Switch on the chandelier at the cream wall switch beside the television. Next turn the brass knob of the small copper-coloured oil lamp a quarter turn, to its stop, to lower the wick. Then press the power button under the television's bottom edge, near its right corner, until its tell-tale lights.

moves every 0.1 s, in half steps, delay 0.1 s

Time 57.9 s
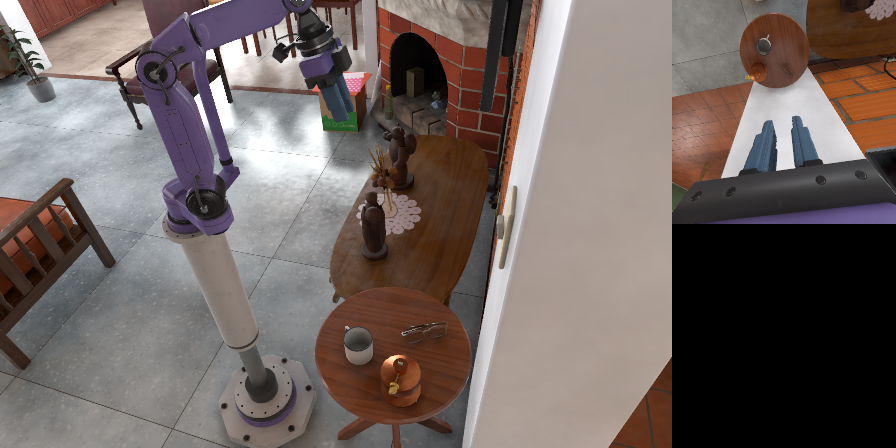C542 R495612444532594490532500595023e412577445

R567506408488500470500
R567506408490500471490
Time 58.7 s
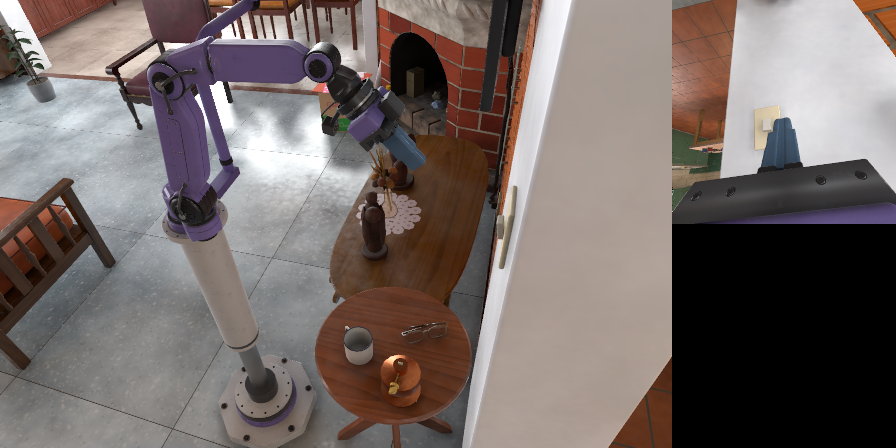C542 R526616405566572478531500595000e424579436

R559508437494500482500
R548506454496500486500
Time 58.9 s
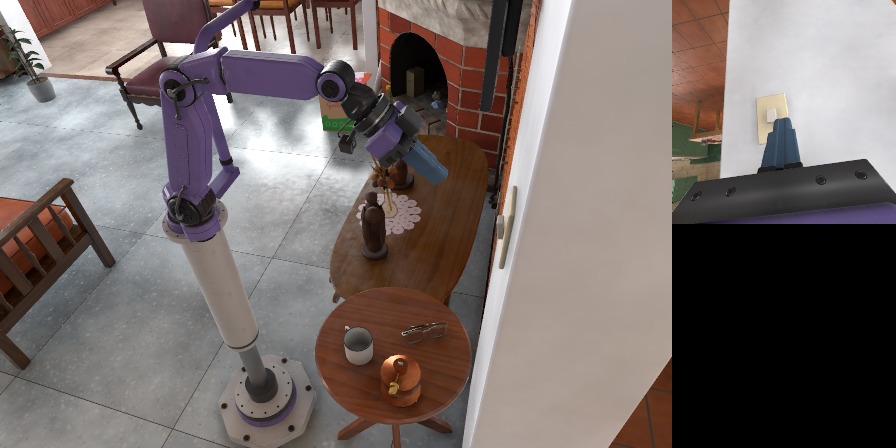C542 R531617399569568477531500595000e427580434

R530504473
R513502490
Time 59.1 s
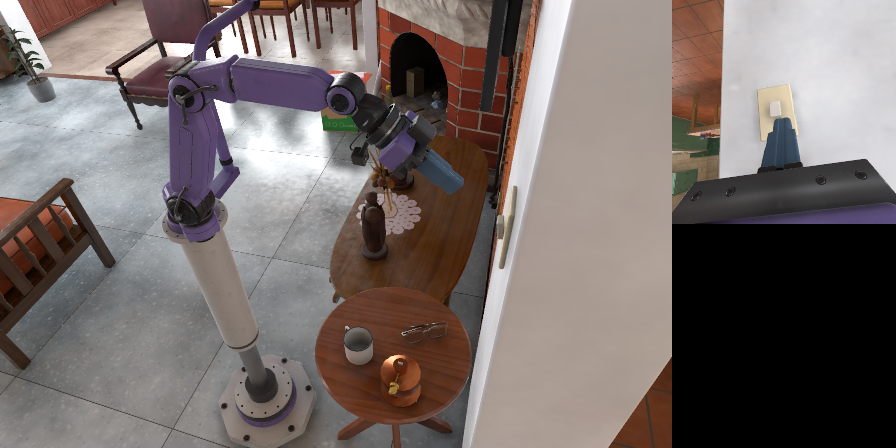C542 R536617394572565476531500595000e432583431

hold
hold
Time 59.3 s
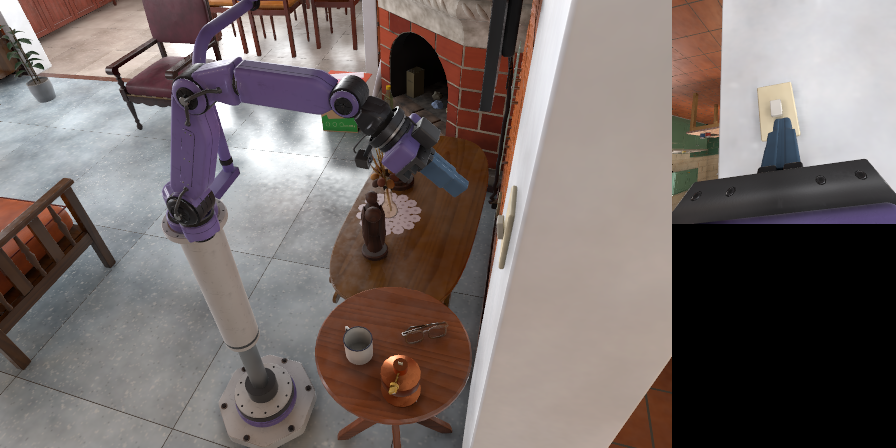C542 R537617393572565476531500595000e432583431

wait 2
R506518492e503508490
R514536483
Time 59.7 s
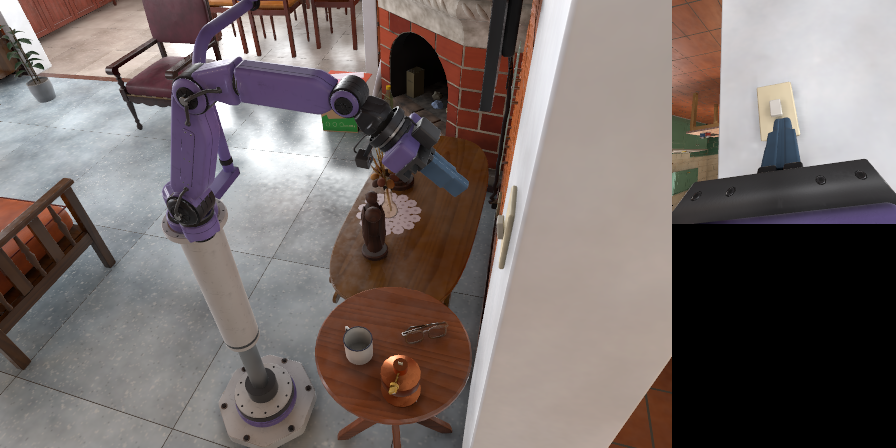C542 R537618393573565476531500595000e433583430

R520546478
R525548476
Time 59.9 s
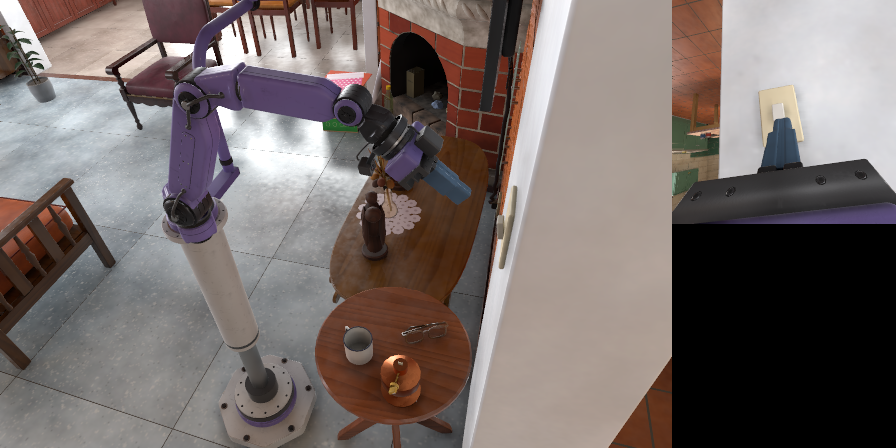C542 R539623391572565476531500595000e435585428

R529540477
R532526482
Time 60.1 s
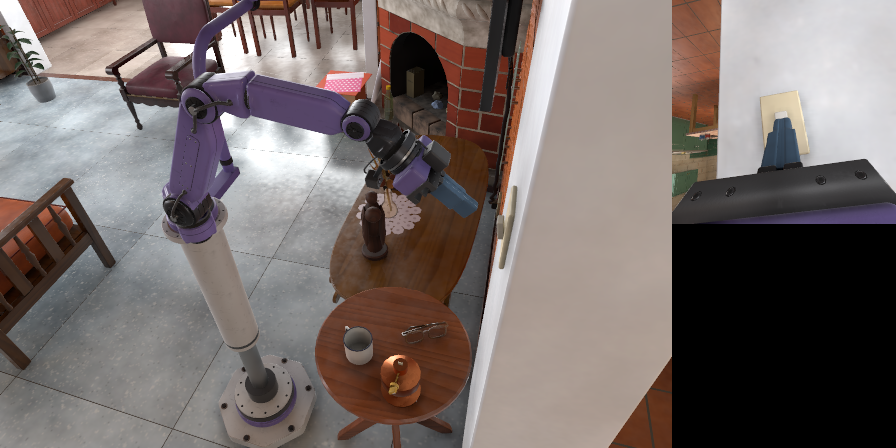C542 R541627389572565476531500595000e437586427

R527514489
R519506492
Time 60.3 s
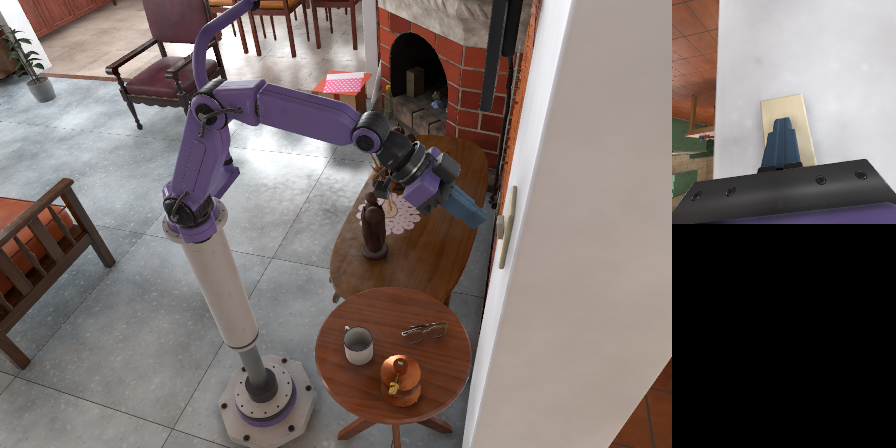C542 R545630387572565476531500595000e442589425

R517502495498500499500
R514500496
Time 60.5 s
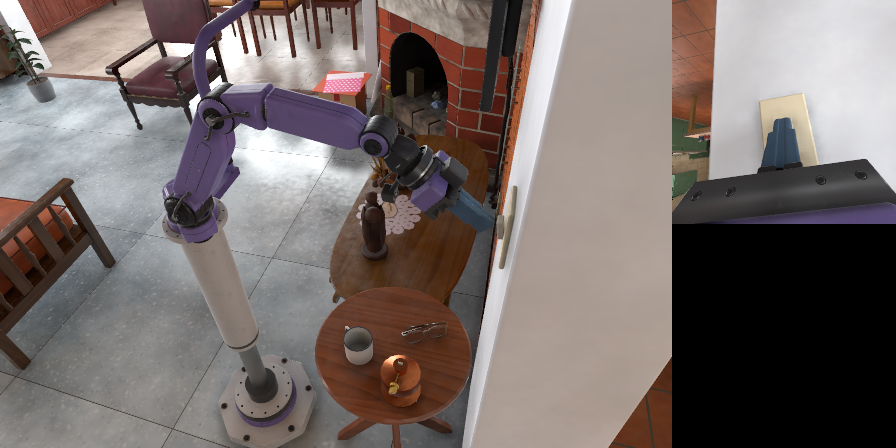C542 R547631386572565476531500595000e444590425

hold
hold
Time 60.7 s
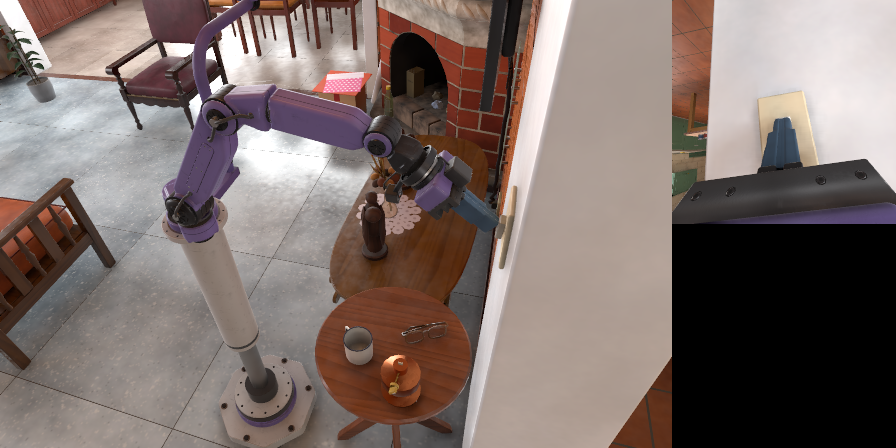C542 R548630386573564476531500595000e444590425

R479510506500500503500
R453520513502500507500
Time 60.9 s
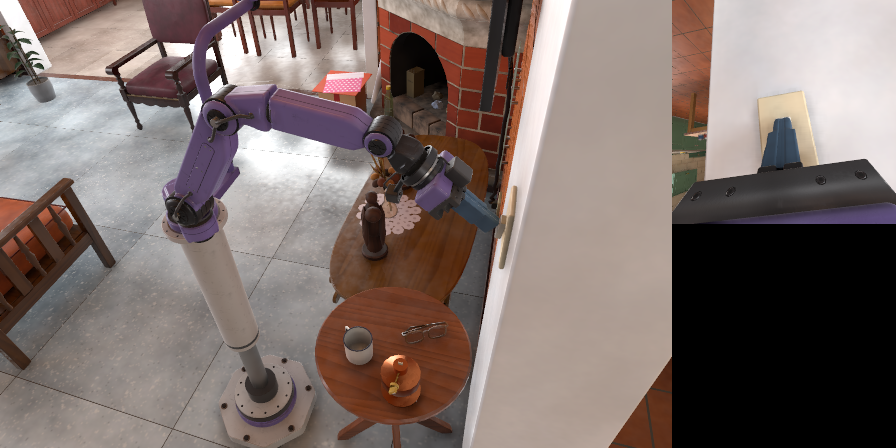C542 R548630386573564476531500595000e444590425

R435534517499494514500
R428550519494486523500
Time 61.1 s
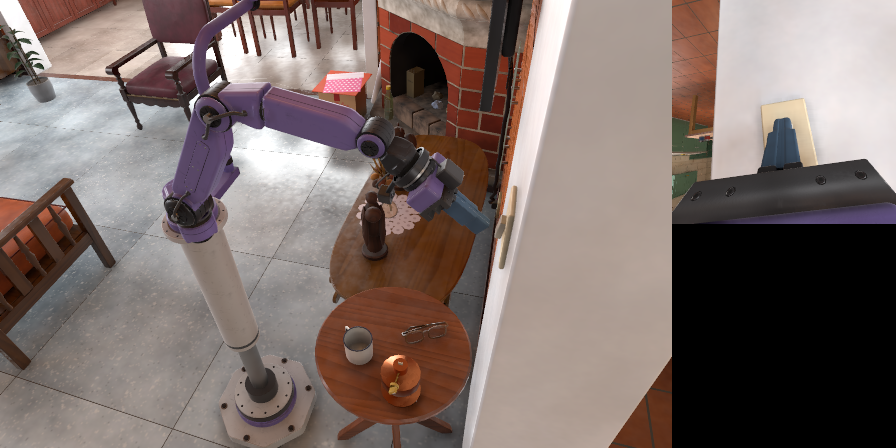C542 R543633387571566476531500595000e440588426

R432564514490482528500
R443570510492480529500
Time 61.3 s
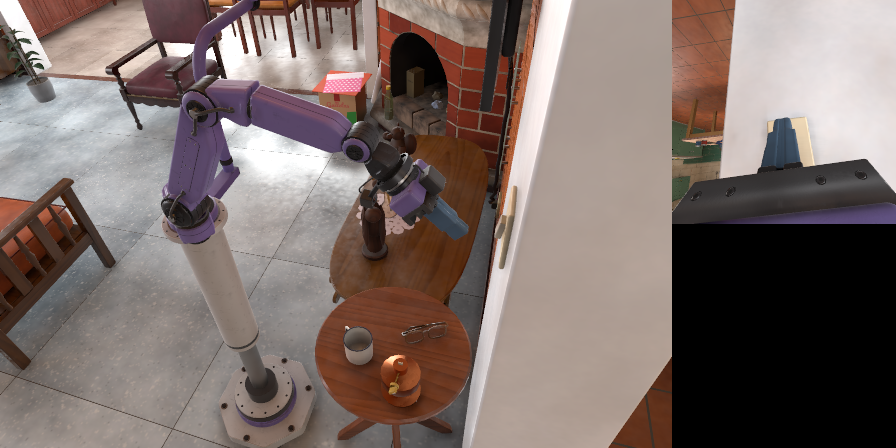C542 R533640389565573478524507597000e434586426

R454572506492480529500
R461572504492480529500
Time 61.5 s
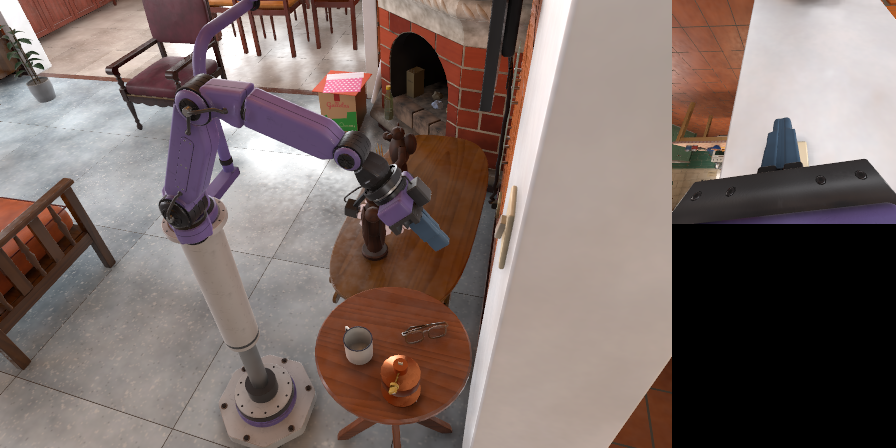C542 R527648390558579481516512598000e434586426

R468572505494478529500
R473570501494476529540
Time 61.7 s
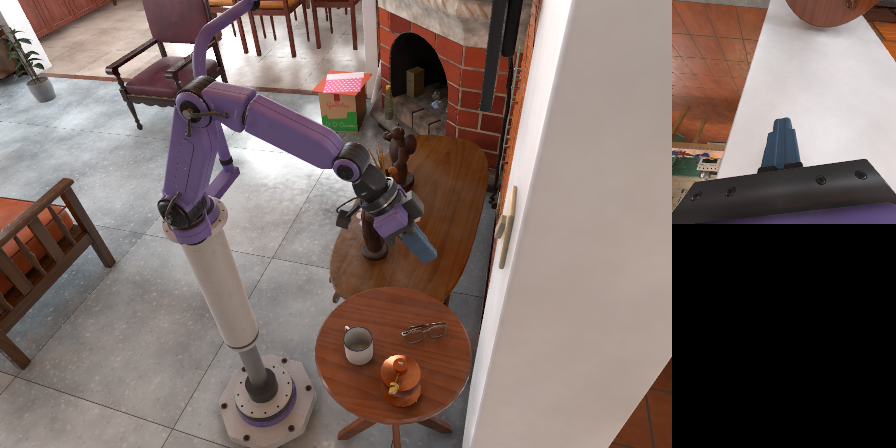C542 R523656391551584482506517598000e436587425

R476568498494476526540
R478566498495476525540
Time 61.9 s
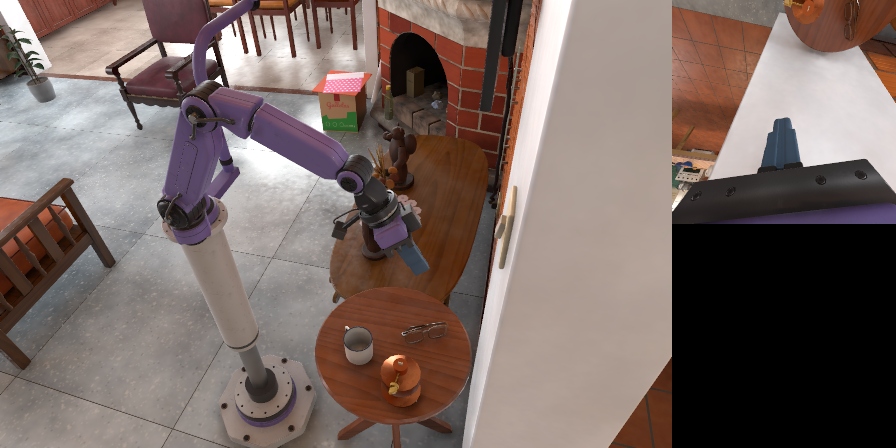C542 R520664391543589485495519598000e438589423

R480566499497474526540
R482566500497474526540
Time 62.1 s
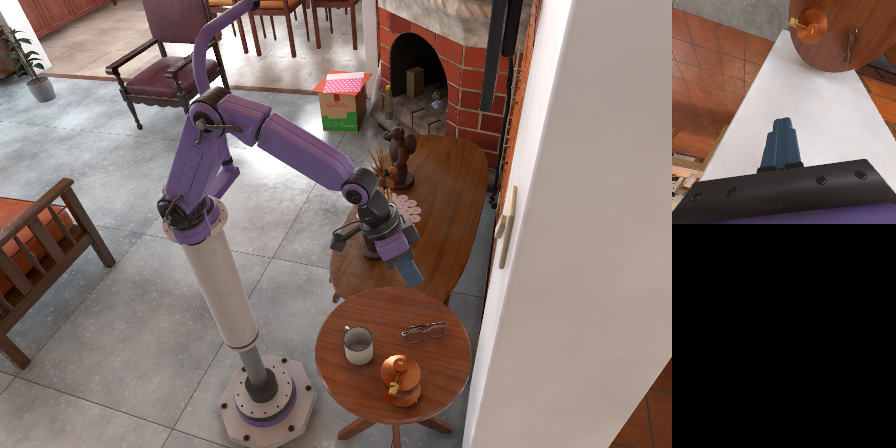C542 R518671391535593487483519597028e442592421

R483566499498474524530
R484564497500474523500e531538481
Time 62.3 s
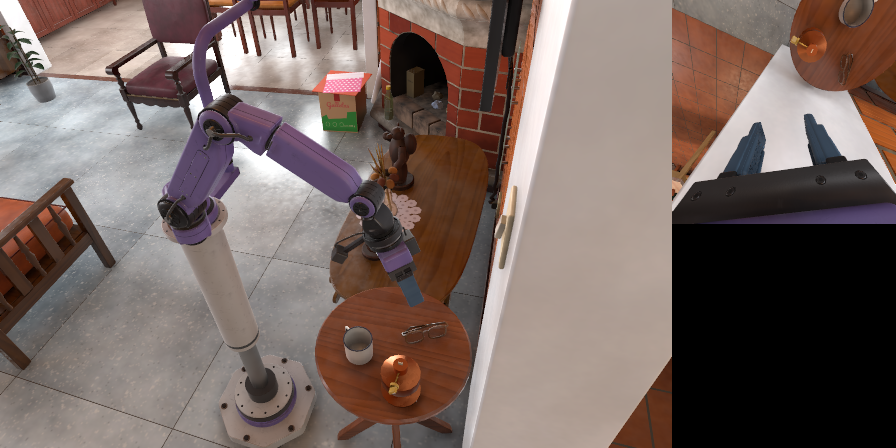C542 R516679391527596490472518594067e446595420

R485566496500472523500
R487568497502472523500
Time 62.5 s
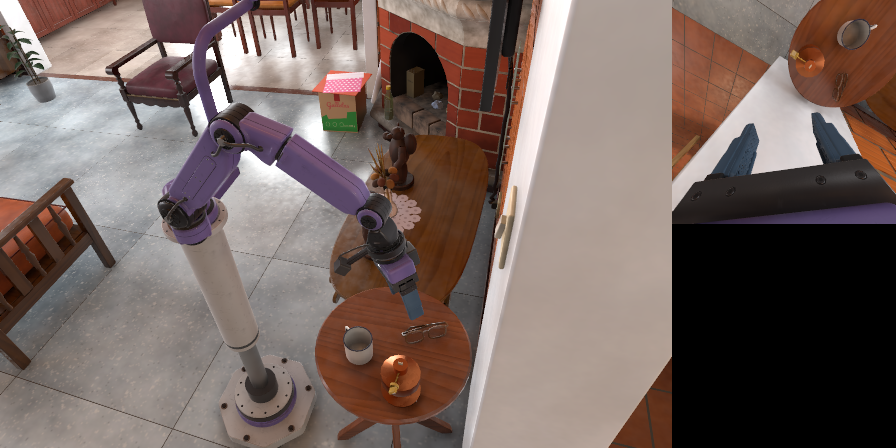C542 R515684390521597492463516592070e447597419

R488568498504470521500
R488568498502470520500
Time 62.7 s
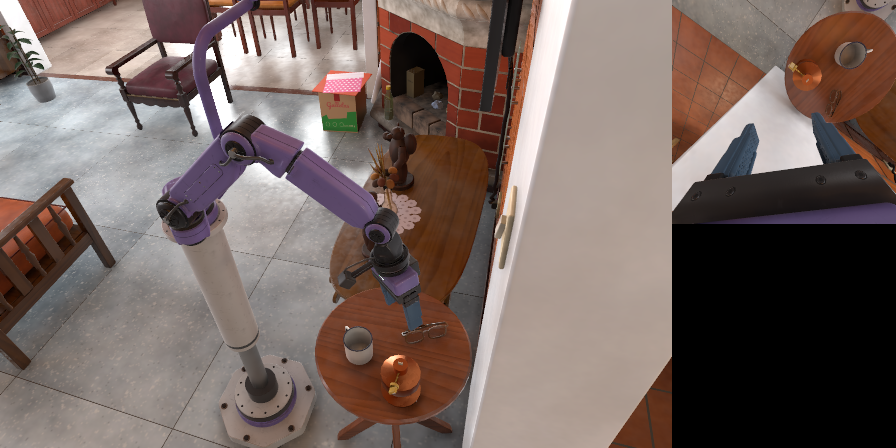C542 R513692390513599494452512587070e452602417

R490572497503470518500
R490574497505468517500
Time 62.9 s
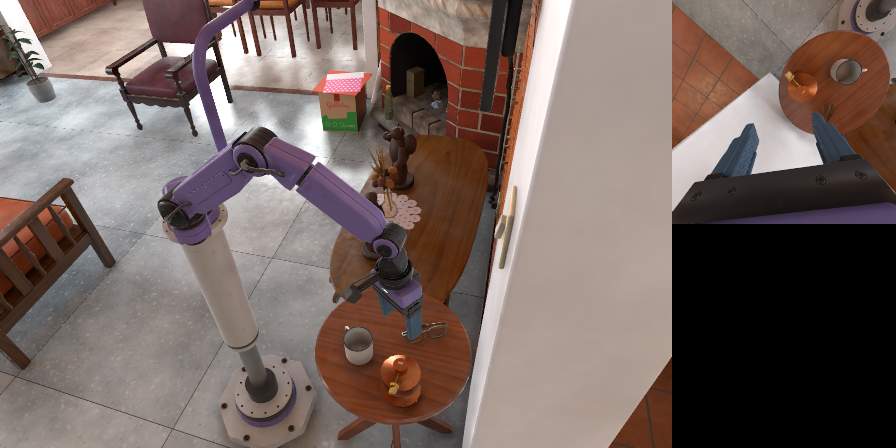C542 R512700390506600496441506581070e456607415

R491578495503468513500
R493584497502468510500
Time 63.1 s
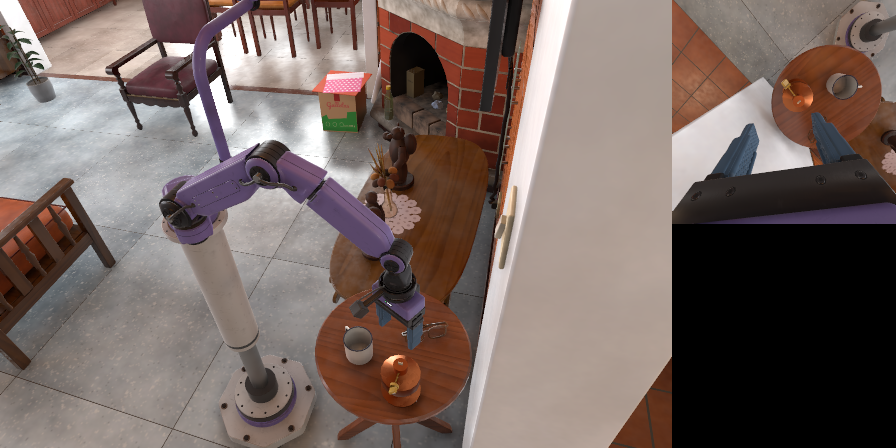C542 R510710389498600499429500570070e462616412

R493592497502466504500
R494596495500466500500
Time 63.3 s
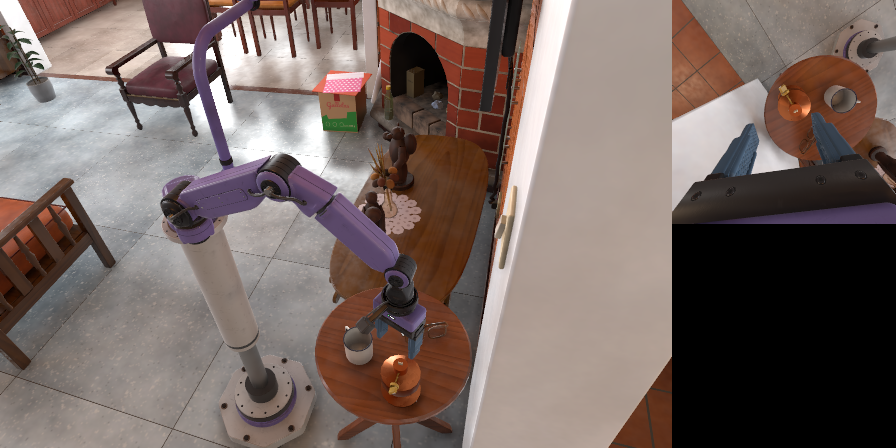C542 R510720389495600500421496561070e465623411

R497596495500468500500
R498590496500472500500
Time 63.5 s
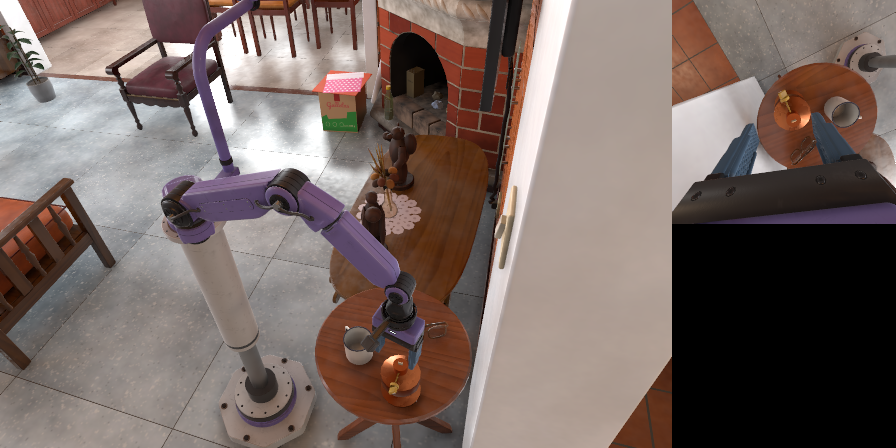C542 R509731388495600499413496550070e467631410

R497572497498480499500e505558494
R497552500500486497500
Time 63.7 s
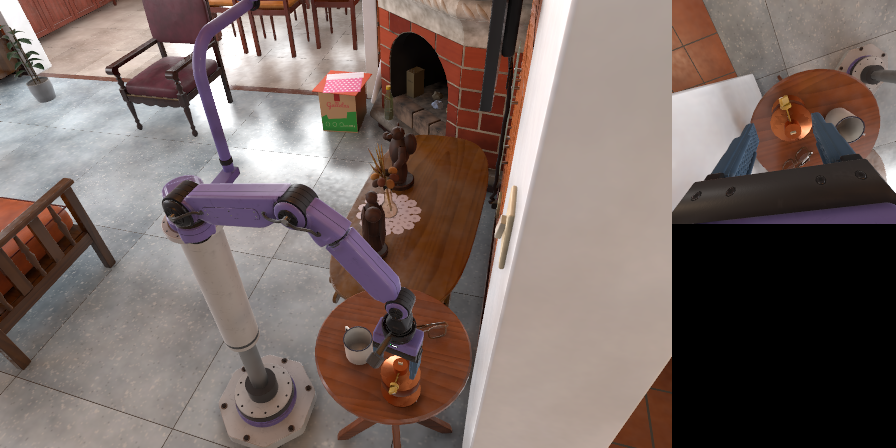C542 R508741388495600499409496541070e468638409

R498528499
hold
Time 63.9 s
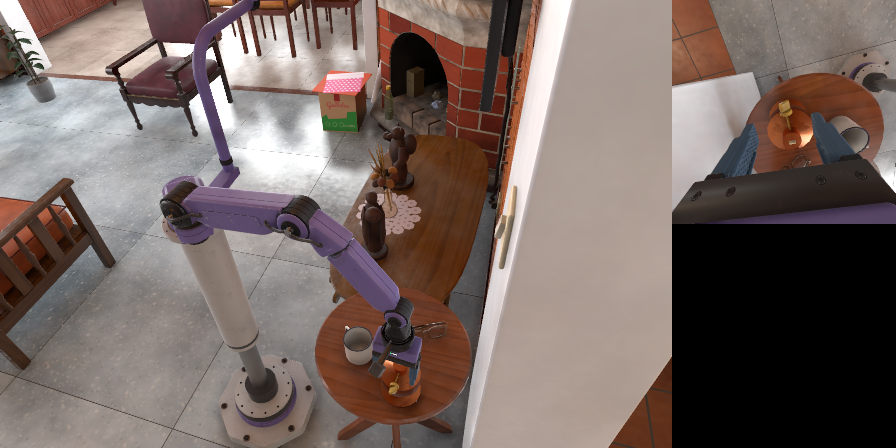C542 R508746388496600499407496536070e468641408

hold
hold
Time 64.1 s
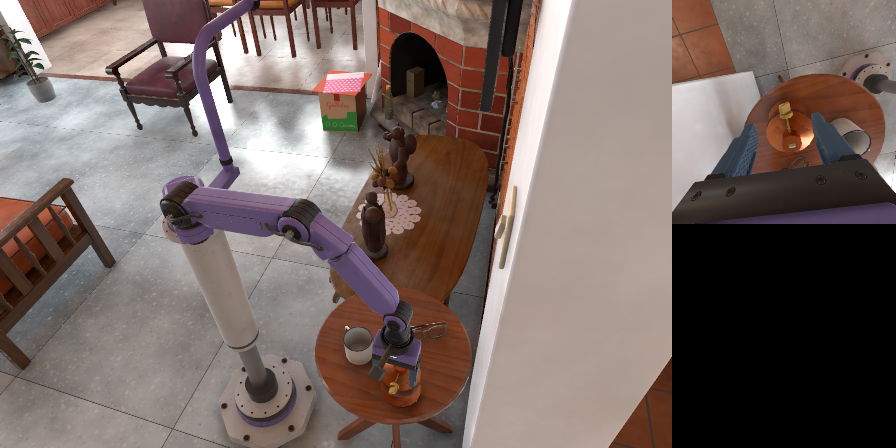C542 R508746388496600499407497536070e468641408

R498518496502500504472
R495540493502500507500
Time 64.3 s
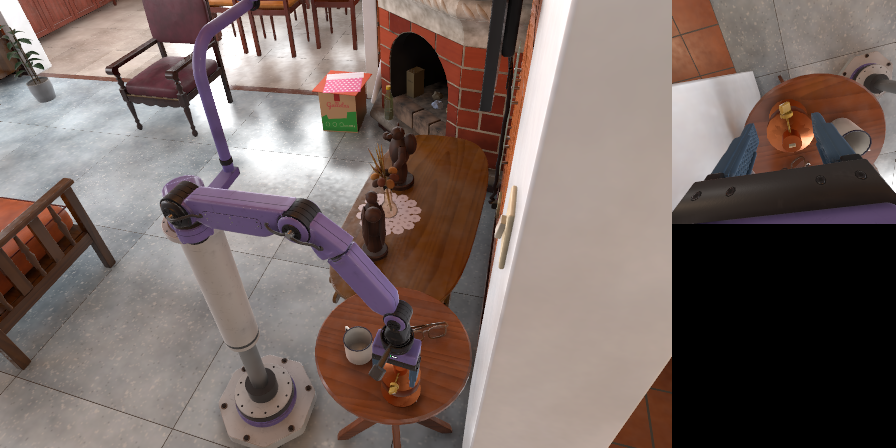C542 R508746388496600499407497537070e468640408

R494552495502500507500
R494554498503500505500
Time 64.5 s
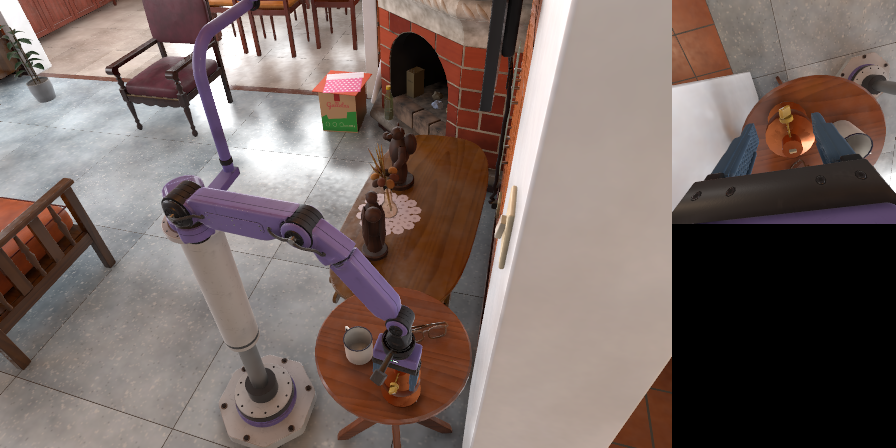C542 R508752387493600500407493536070e470648408

R494546498
R497534500
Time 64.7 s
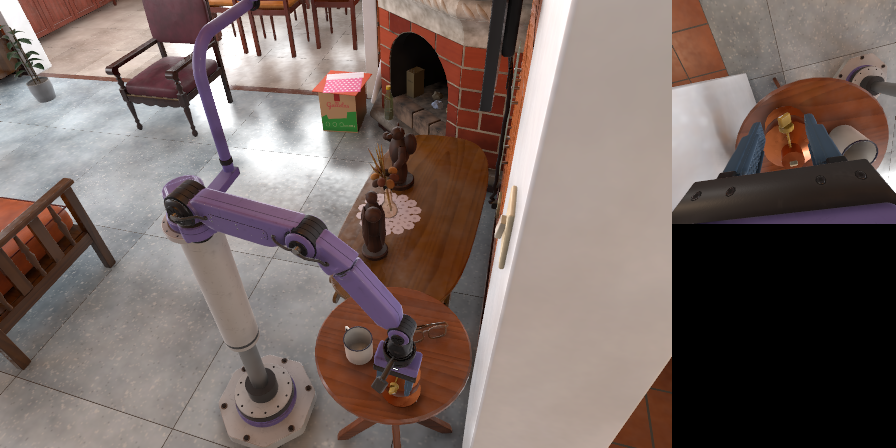C542 R507758387491600502407491536042e470654407

R500518500
R500504500
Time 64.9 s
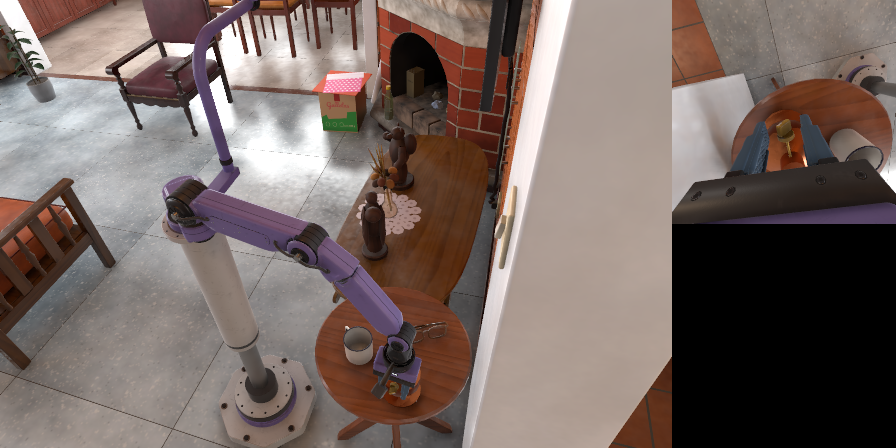C542 R507761387491600502407491536042e470656407

hold
R500500500500500500477
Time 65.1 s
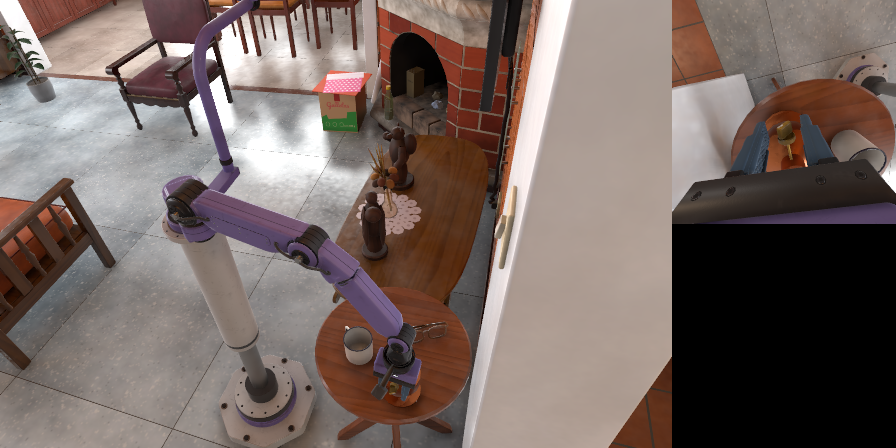C542 R507761387491600501407491536042e470656407

hold
hold
hold
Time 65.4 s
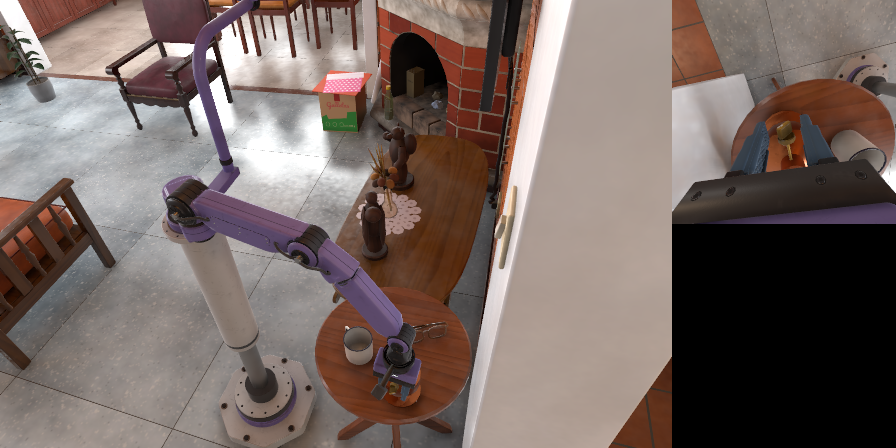C542 R507761387491600501407491536042e470656407

hold
hold
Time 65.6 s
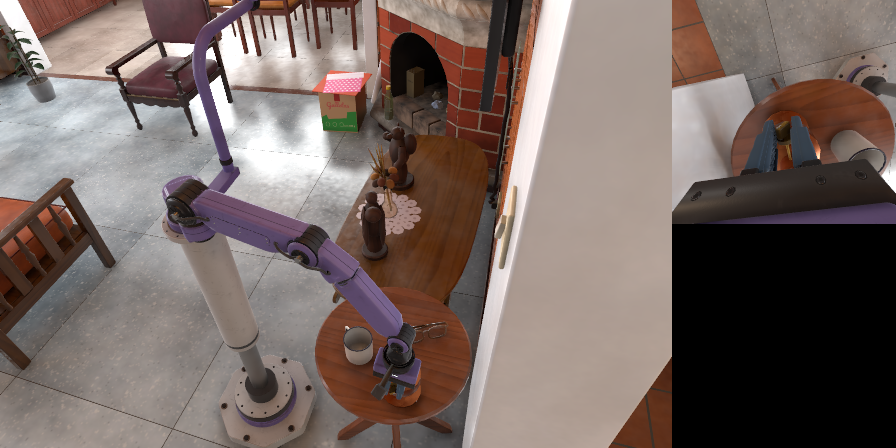C542 R507761387491600501407491536021e470656407

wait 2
R500498500496500492500
R502500501493500484500
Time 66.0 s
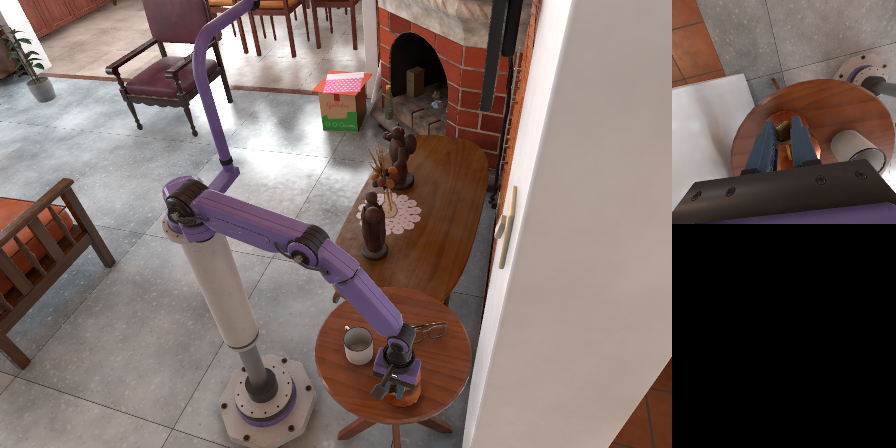C542 R507761387492600501407492536022e470654407

R503500500491500477500
R503500500489500473500
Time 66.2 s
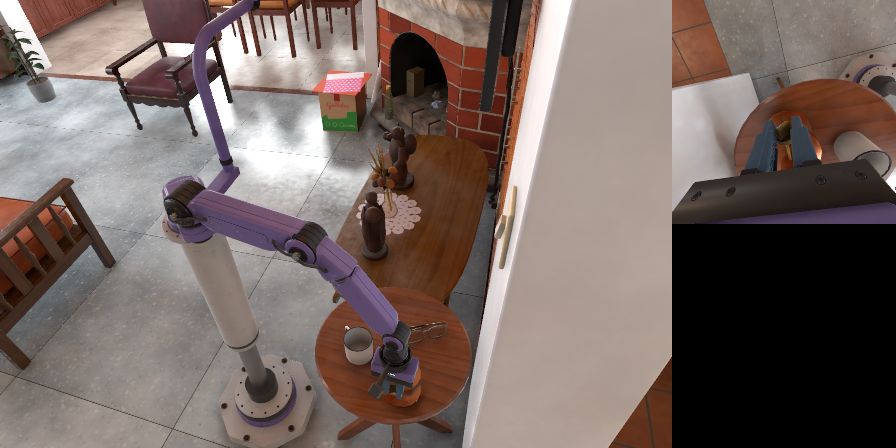C542 R507761387500600498407500537022e468651407

R503500500488500470500
R503500500488500467500
